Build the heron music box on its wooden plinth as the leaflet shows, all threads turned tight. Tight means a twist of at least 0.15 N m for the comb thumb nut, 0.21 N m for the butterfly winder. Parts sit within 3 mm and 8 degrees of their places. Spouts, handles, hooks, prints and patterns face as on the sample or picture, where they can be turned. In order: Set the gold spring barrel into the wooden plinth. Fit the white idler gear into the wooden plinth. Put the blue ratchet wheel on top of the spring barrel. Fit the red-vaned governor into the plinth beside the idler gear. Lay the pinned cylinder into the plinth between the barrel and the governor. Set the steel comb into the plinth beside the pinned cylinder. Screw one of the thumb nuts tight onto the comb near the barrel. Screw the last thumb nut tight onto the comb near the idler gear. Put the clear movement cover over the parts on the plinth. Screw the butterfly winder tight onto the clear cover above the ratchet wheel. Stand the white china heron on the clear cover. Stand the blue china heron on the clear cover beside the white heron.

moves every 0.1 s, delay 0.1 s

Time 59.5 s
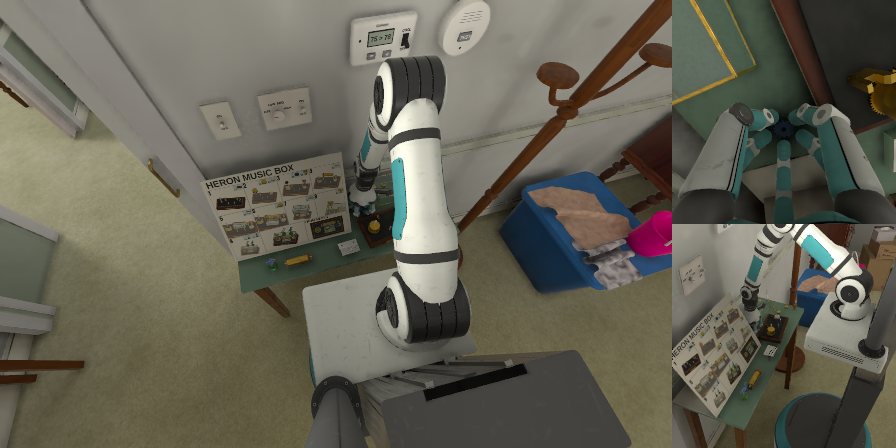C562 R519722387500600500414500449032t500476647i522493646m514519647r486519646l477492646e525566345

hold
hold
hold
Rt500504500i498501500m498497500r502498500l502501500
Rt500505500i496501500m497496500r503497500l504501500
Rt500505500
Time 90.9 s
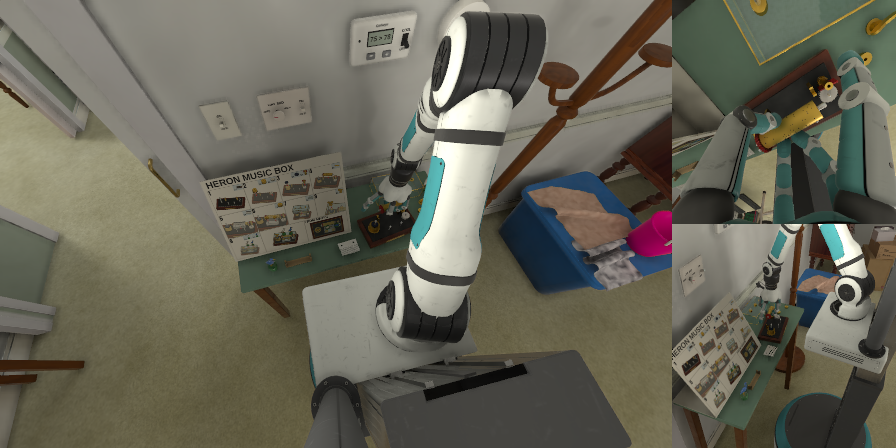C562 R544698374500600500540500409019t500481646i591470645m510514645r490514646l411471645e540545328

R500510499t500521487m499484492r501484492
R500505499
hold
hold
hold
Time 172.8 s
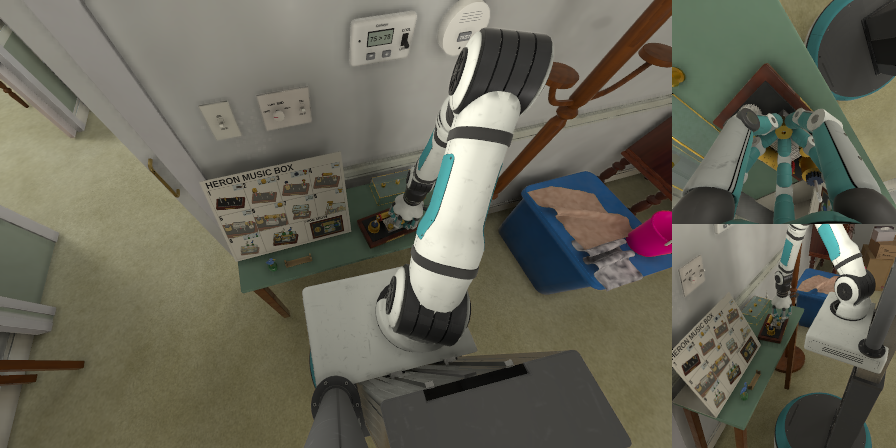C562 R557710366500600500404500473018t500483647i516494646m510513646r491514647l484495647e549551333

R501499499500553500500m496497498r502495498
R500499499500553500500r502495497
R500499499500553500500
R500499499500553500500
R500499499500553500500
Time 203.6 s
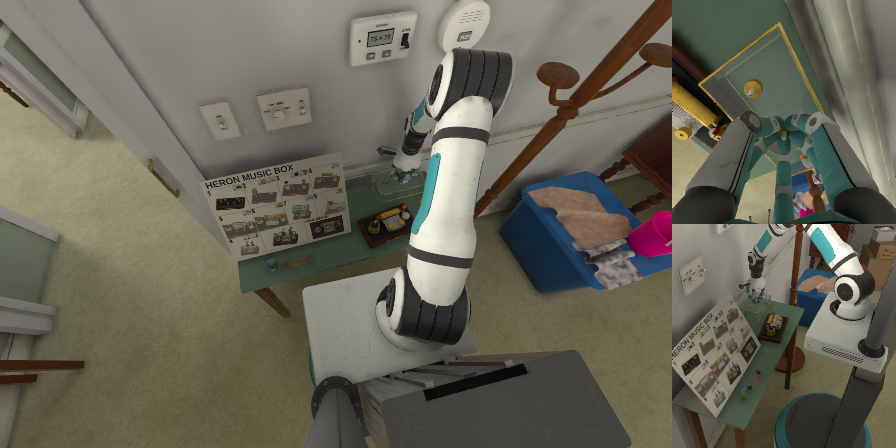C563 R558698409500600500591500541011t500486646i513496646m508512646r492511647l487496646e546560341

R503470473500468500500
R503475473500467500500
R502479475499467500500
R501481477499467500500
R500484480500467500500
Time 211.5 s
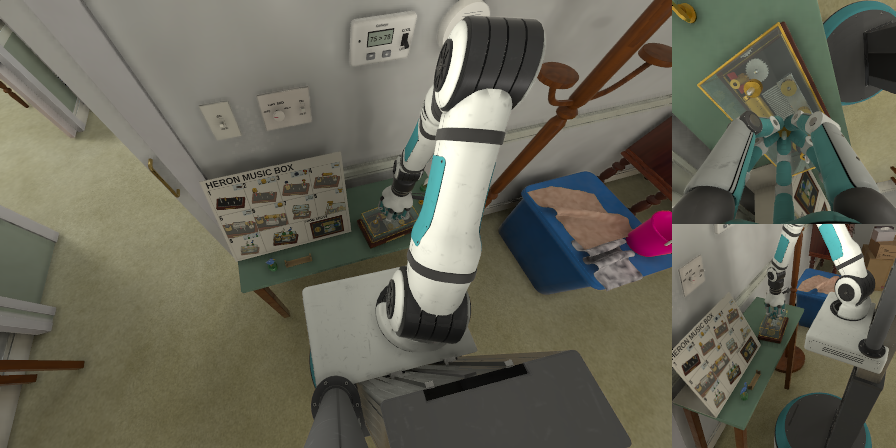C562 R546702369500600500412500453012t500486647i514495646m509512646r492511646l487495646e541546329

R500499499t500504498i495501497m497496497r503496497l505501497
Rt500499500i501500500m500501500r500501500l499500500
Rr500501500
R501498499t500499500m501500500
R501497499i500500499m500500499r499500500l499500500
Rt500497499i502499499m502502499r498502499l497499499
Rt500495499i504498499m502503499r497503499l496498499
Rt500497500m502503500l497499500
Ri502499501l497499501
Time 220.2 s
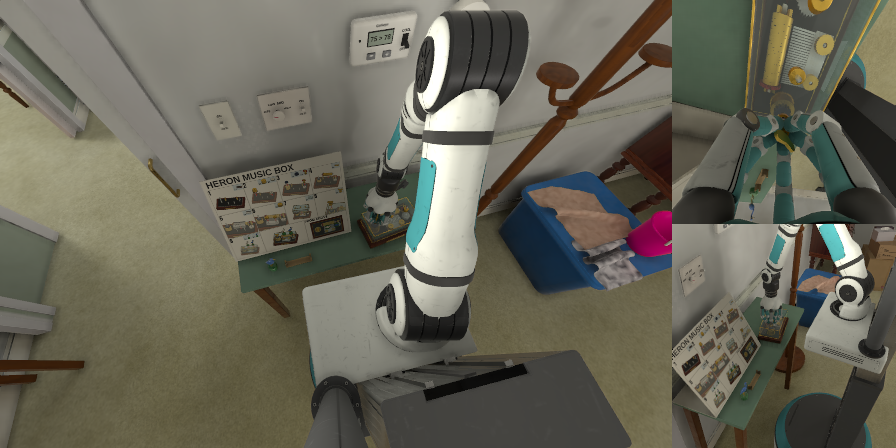C562 R531699362497600492471491405010t500485645i512496644m508510645r493510645l488496644e534543326

R501504499
R500504499
R500504499
R501504500i494503496m495492494r506493494l505502498
R501502500
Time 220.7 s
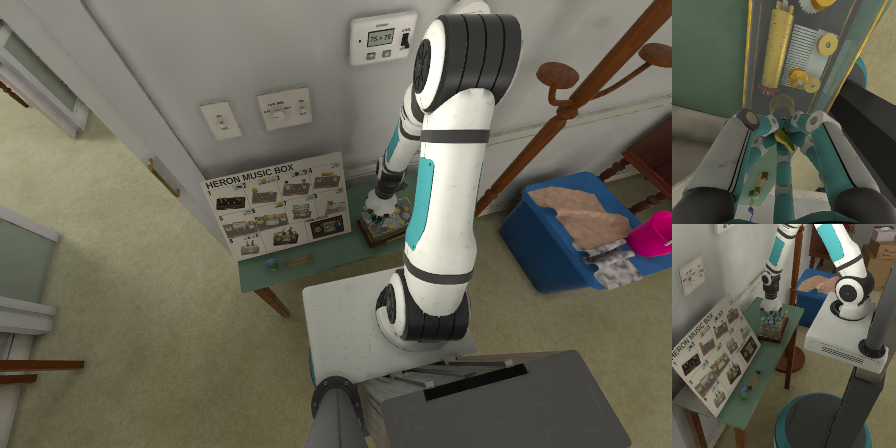C562 R531701362497600491471491405010t500485645i512496644m507509644r493509645l488496644e534545328

hold
hold
R500500498505500498500t500504498i496502498m497494496r505495496l503501498
R499499497509504496500t500503499i498502499m497495497r504496497l501500499
R499499497507522497500t500503499i499501500m498496498l500499500
R499499498503541499500t500503498i500501500m499498499r502498498l499499501
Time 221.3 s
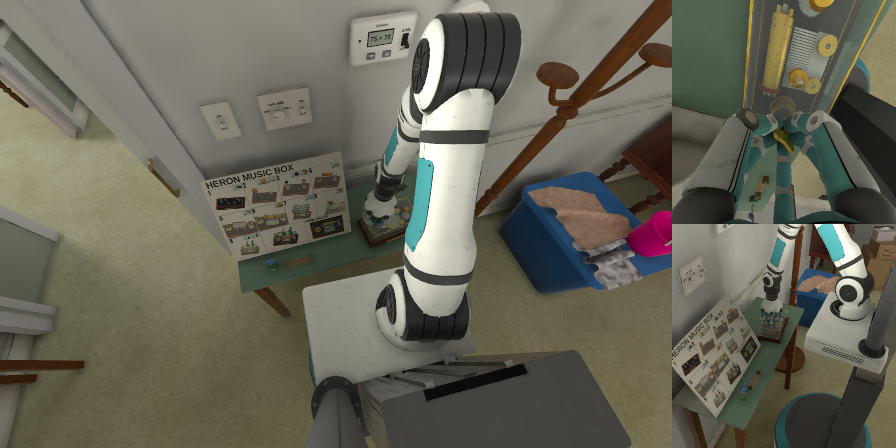C562 R531701362499600498469498405011t500484646i512496644m508509644r493510644l488496644e533544327

R500499498500550500500r501498499l498500501
R500499498500552500500i500501500m499499500r500499500
R500499498500553500500t500504498l501501499
R500499498500553500500i501500500m499500500
R500499498500553500500i499501499l501500500
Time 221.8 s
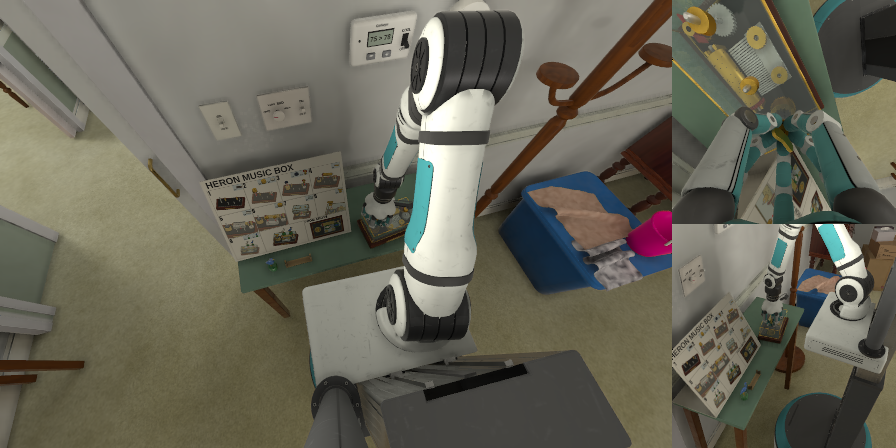C562 R531701362500600500411500454012t500482646i513496645m508509644r493509644l486495645e532543326

R500498498500552500500m499500499
R500498498500552500500
R500499498500553500500r501500499
R500499498499553500500
R500499498499552500500
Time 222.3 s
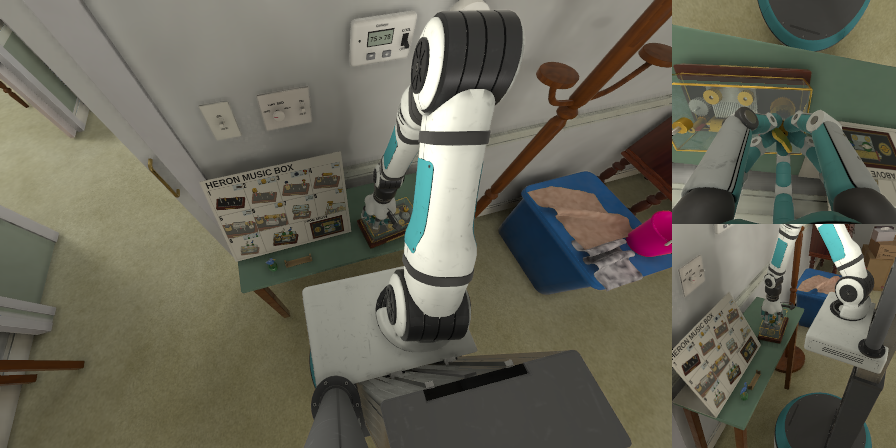C562 R531701362500600501417499556013t500482646i513496644m507510644r492510645l486495645e532543326

R500499498500552500500
R500499498500553500500
R500499498500553500500r503498499l502498499
R500499499500553500500
R500499499500553501500
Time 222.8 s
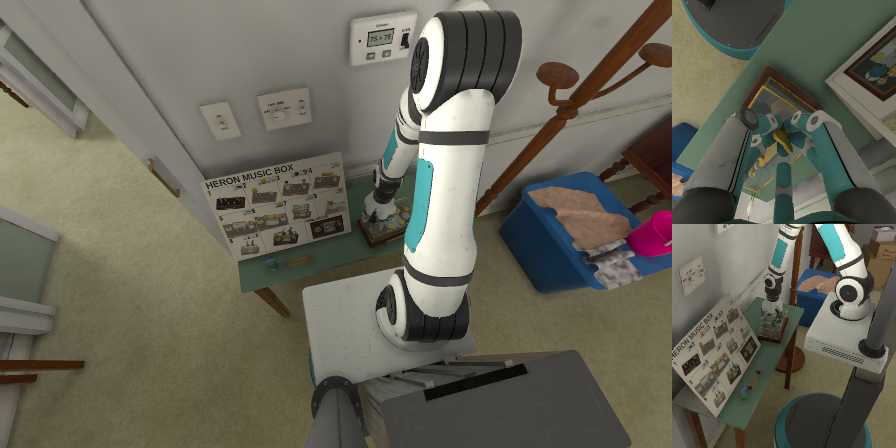C562 R531701362500600501500499600013t500484646i512496644m507511644r492512645l487495645e532543326

R500499498499552501500
R500499498499552500500l500501500
R500499498500552500500l500502499
R500499498500553500500
R501499498500553501500
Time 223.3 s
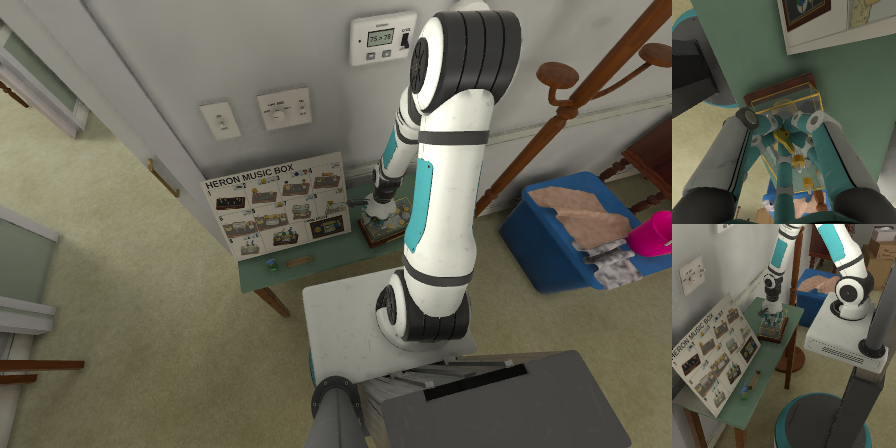C562 R531701362500600501583499556014t500484645i512496644m508511645r493513645l487495644e532543326

R500499499500552501500
R500499498500552500500m497497499r500496499
R500499498500552500500
R500499498500553500500
R501499498500553501500
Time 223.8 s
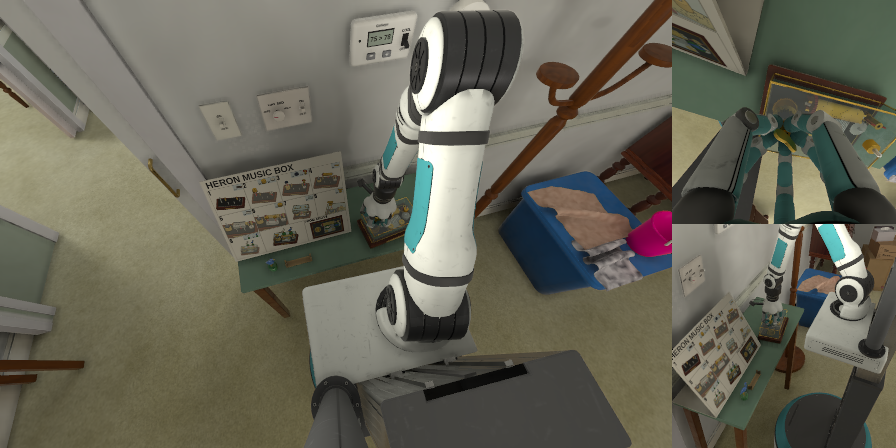C562 R531701362500600501596500472013t500484645i513496644m509511645r493512645l488496644e532543326

R501499498500552501500
R500499498500552500500
R500499498499538500500i500502500m496498498r500498499
R500499498500517500500
R500499498500504500500
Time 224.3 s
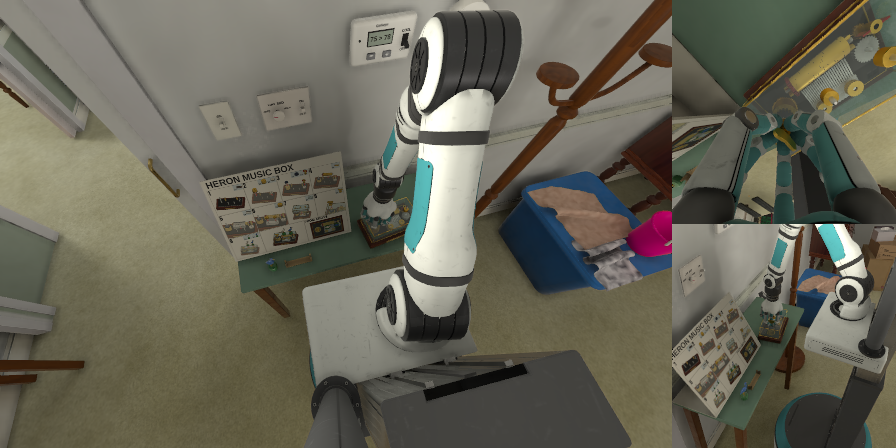C562 R531701362500600500529500404013t500483646i513495645m509510646r493510645l488496644e532543326

hold
Rt500503499i498501499r501499499
R501498498t500501500i499500500m498499499
R501497499t500500499i501500500m500501500r500501500
R501497499t500500499l499500500
Rt500500499m501501500r499501500
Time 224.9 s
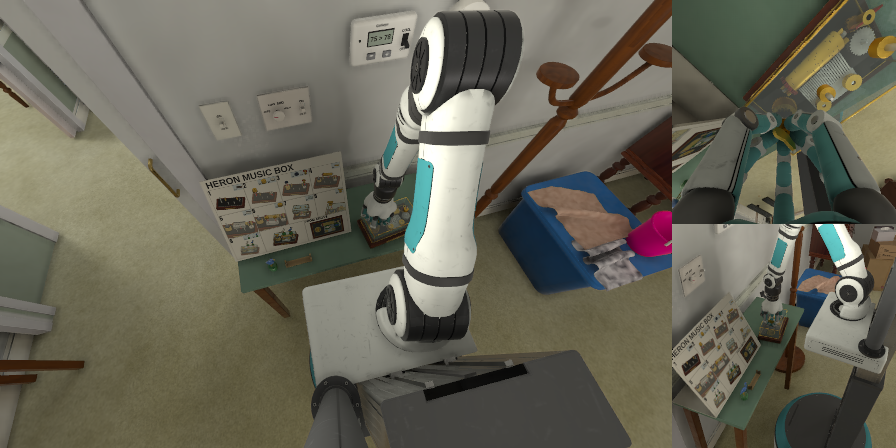C562 R531701362500600500525500403015t500481646i514495645m509511646r492511645l487496644e532543326

Rt500499500i502500500r499501500l498499500
R501498499i502499500m501501500r498502500l498499500
R501498499500487500500t500495500i506498501m503506500r496505501l494498501
R501498499500466500500t500494500i507497501m505509500r495507501l493498502
R500499500500452500500t500494499r495507501l493498502
R500499500500448501500t500499500i504498501m502504501l495498502
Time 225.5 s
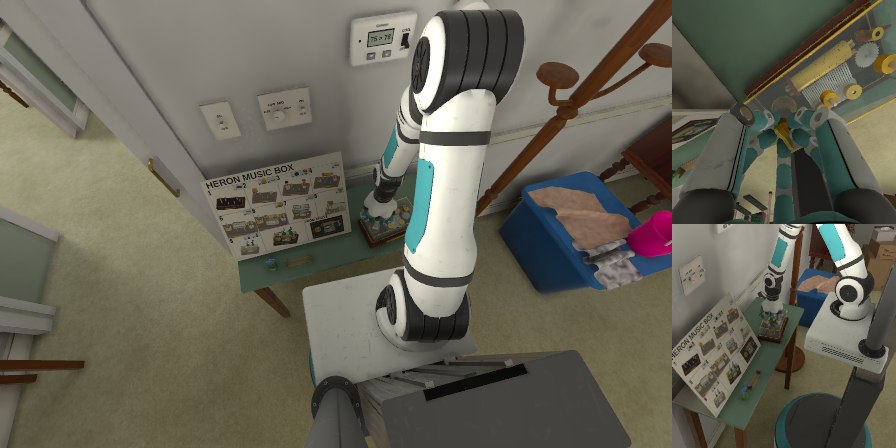C562 R531701362500600500547500412026t500476646i519494645m512516646r489515646l482494644e532543325

R501499499500447501500r498503501l496499501
R501499499500448500500
R501500499500448500500
R500500499500448500500
R501499499500448500500
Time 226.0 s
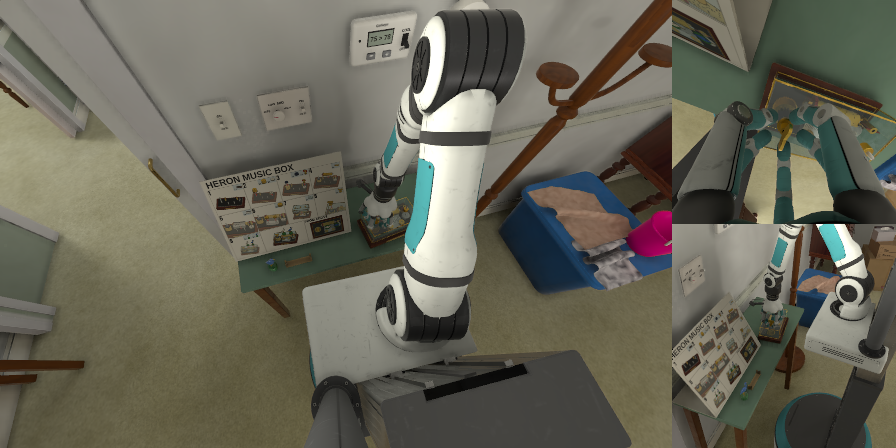C562 R531701362500600500599500490033t500475646i523492646m514520647r485520647l477492646e532543325

R501499499500447500500
R501499500500447500500
R501500500500448500500
R500500499500448501500
R500499499500448501500
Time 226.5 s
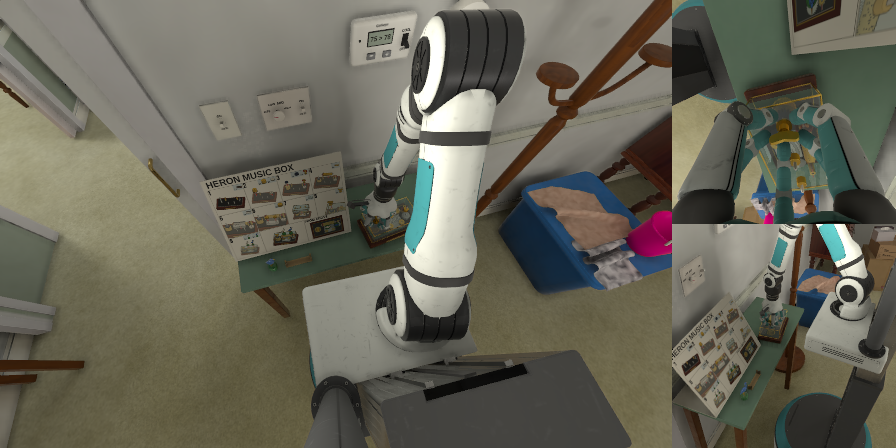C562 R531700362500600500571500571033t500475646i523492646m514520647r485520647l476492646e532543325

R501499499500448500500
R501499499500447500500
R501499499500447500500
R501499500500448500500
R500500499500448500500
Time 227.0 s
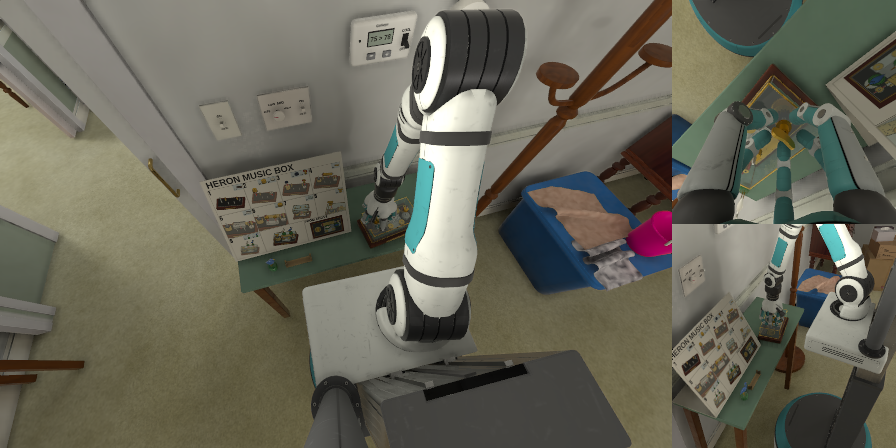C562 R531700362500600500471500596033t500475646i523492646m514520647r485520647l476492646e533543325

R500500499500448500500
R501499499500448500500
R501499499500448500500
R501499499501447500500
R500499499501447500500
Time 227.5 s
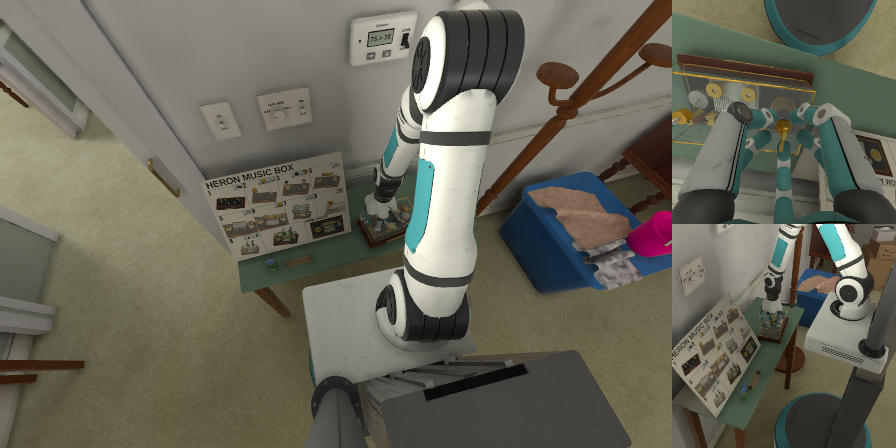C562 R531701362500600500405500530033t500475646i523492646m514520647r485520647l476492646e532543325

R501499500500448500500
R501500500500448500500
R501500499500448500500
R500499499500448500500
R500499499500448500500
